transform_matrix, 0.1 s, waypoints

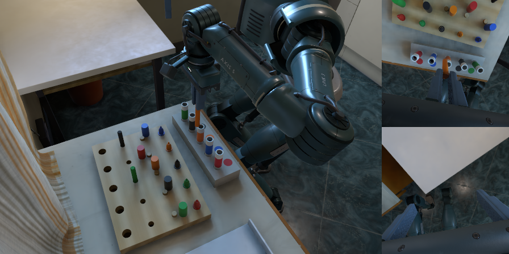R 372 -187 222, 0 0 -100, 0 -100 0, 110. L 310 296 212, 0 0 -100, 36 -93 0, 12. Base. Camera 375 849 727, -6 -67 -74, -100 7 1
right matrix: 1.000 0.000 0.000 0.372 0.000 -1.000 0.001 -0.187 0.000 -0.001 -1.000 0.222; gripper: 0.110
left matrix: 0.933 0.359 0.002 0.310 0.359 -0.933 0.003 0.296 0.003 -0.002 -1.000 0.212; gripper: 0.012
base: 0.000 0.000 0.000

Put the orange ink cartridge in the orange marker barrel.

right matrix: 1.000 0.000 0.000 0.372 0.000 -1.000 0.000 -0.187 0.000 0.000 -1.000 0.222
left matrix: 0.933 0.360 -0.006 0.302 0.360 -0.933 -0.001 0.283 -0.006 -0.001 -1.000 0.207; gripper: 0.009
base: 0.000 -0.001 0.001
